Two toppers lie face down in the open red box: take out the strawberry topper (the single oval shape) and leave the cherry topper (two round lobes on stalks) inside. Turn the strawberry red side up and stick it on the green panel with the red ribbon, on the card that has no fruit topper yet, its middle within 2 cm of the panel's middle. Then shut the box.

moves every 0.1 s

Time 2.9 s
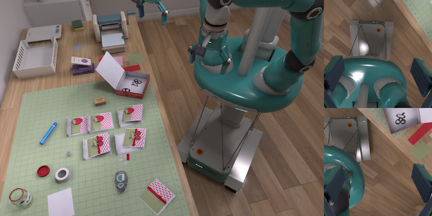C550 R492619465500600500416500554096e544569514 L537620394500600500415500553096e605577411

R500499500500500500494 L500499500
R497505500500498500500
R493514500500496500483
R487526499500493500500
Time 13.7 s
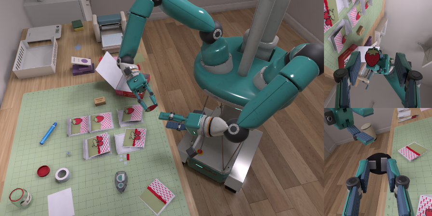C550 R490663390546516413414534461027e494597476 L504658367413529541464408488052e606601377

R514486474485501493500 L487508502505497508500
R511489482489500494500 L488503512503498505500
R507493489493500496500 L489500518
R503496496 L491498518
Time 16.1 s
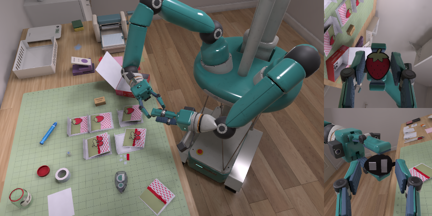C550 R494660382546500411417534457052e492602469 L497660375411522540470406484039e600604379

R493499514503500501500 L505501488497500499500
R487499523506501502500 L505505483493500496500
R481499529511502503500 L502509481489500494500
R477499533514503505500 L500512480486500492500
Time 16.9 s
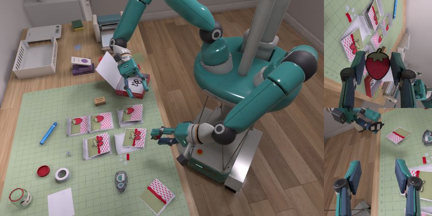C550 R478660406538534414411537475052e498590486 L497669359418549528453413516039e599607377

R476500534517502505500 L498514480483499491500
R476500534517502506500 L498514480483500491500
R476501534517503506500 L499514480483500491500
R476500534517503505500 L499514480483499491500
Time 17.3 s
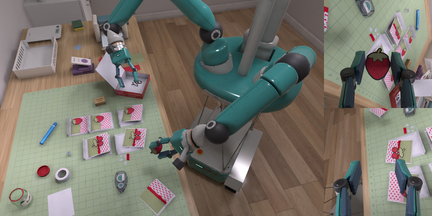C550 R466661423530560426407534489052e502586491 L497677349426567511441429538039e596610378

R476500534517503505500 L498513480483499492500
R475500535517503505500 L498513479483500491500
R475500535517503506500 L499514479483500491500
R476500535517503506500 L499514479483500491500
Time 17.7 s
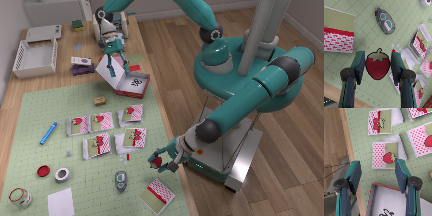C550 R455661438521579442404527502052e504585494 L496683340436576493433448554039e591614380

R477500534517503505500 L499514480483499491500
R476500534517502505500 L498513480483499491500
R475500535517502505500 L498513480483500491500
R476500535517503505500 L499514479483500491500
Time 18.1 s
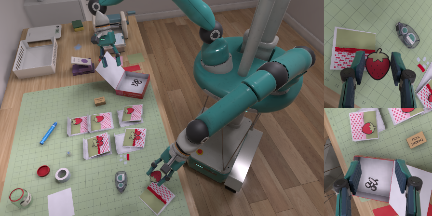C550 R445662453513592462402519512052e503586494 L495690331446580474428472564039e586621382

R477500534517503505500 L499514479483499491500
R477500534517503505500 L499514480484499491500
R475500535517503506500 L499515482485500492500
R477501534517502505500 L500518486488500494500
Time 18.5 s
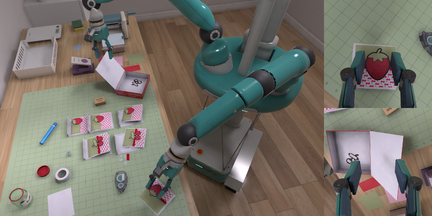C550 R434662468504599486402507520052e501588494 L494697322455578456426496567039e580631384

R480504530515502504500 L500522492493499497500
R485507521511502503500 L500521497
R492509511506501502500 L500515500499500499500
R497507505503500501500 L501507500
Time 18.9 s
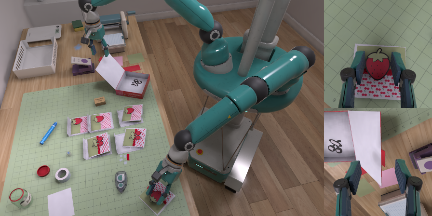C550 R429665476500600499403500523052e497591493 L494705321457577452426500567039e578638384

R500503502 L501503501500500500500
hold
hold
hold
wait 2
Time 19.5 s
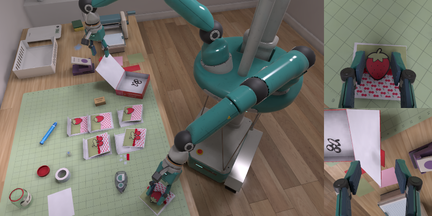C550 R429666476500600500403500522052e497592493 L494705321457577452426500567039e578639384

L501496501
hold
hold
hold
hold
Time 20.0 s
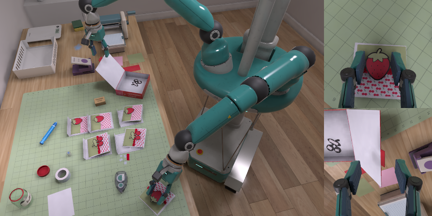C550 R429666476500600500403500522052e497592493 L494705321457577452426500567039e578638384

L499502501
L498504502
L497505503
L497505502
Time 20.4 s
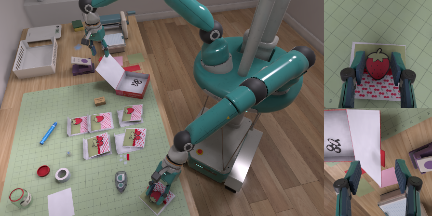C550 R429666476500600500403500522052e497592493 L493707322457577452426500567039e577641385

L499505502
L500503501
L501502500
L501501500500500500513
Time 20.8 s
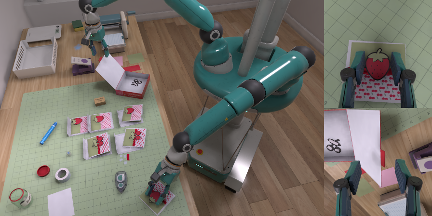C550 R429666476500600500403500522052e497592493 L493709322457577452426500567039e577643385

hold
hold
L500499501
L500498501
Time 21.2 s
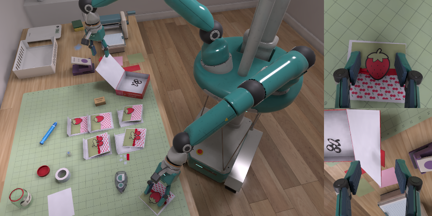C550 R429666476500600500403500522052e497592493 L493709322457577452426500567052e577643385

L500494501
L501490501
L502490502
L502493502
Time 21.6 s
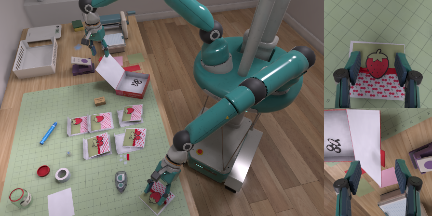C550 R429666476500600500403500522052e497592493 L493707322457577452426500567052e577640385

hold
hold
hold
L501499501500500500460
L501499501500500500460
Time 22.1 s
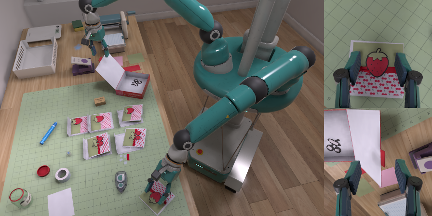C550 R429666476500600500403500522052e497592493 L493706323457577452426500567052e577639385

L500498500500500500460
hold
L500498501500500500460
L501499501500500500464
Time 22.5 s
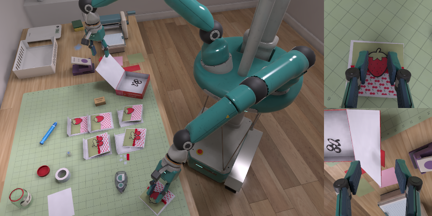C550 R429666476500600500403500522052e497592493 L493706323457577452426500567022e577639385

hold
hold
L500498500
hold
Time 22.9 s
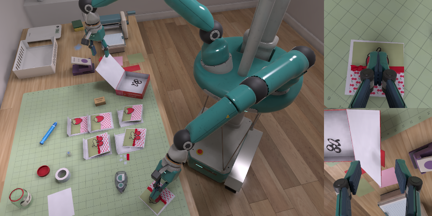C550 R429666476500600500403500522052e497592493 L493706323457577452426500567000e577639385

L500500500
L500502500
L501503501
hold
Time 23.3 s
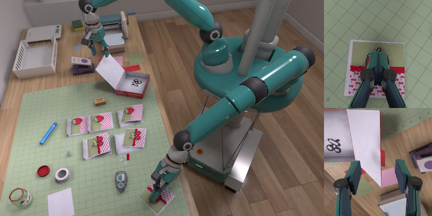C550 R429666476500600500403500522052e497592493 L493707323457577452426500567000e577640385

hold
L500498500
hold
hold
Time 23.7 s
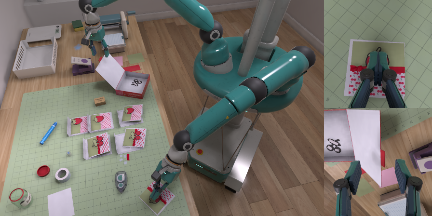C550 R429666476500600500403500522052e497592493 L493707323457577452426500567000e577640385

hold
L500500501
hold
L500500500
hold
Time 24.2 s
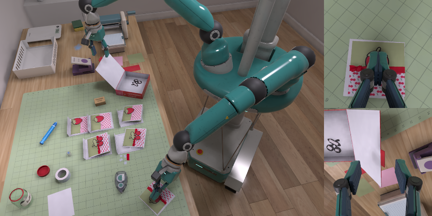C550 R429666476500600500403500522052e497592493 L493708323457577452426500567000e577640385

L501500500
hold
L500500501
L500500501
